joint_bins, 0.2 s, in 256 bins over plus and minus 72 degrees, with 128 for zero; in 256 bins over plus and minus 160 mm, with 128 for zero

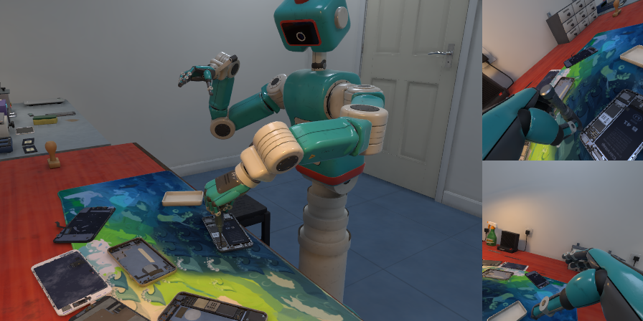R joints 53 38 5 141 56 -91 66, 355 -127 997, 45 66 -60, 88 -21 43, 63, tips 10 -8 81, 14 69 82, 3 70 83, -8 70 80, -19 69 68. L joints 97 47 -85 49 121 -61 -20, 487 224 833, -11 -39 -92, -94 34 -3, 5, tips 10 -20 81, 10 -40 83, 4 -30 43, -6 -28 37, -14 -27 35. Torso joints 209. Camera 745 728 1108, -49 -81 -31, -85 52 -1

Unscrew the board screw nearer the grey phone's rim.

128 128 128 128 128 128 128 255 128 128 128 128 128 128 128 128 128 128 128 128 128 128 128 128 128 129 128 129 128 127 0 128 128 128 128 128 128 128 128 128 128 128 128 128 128 128 128
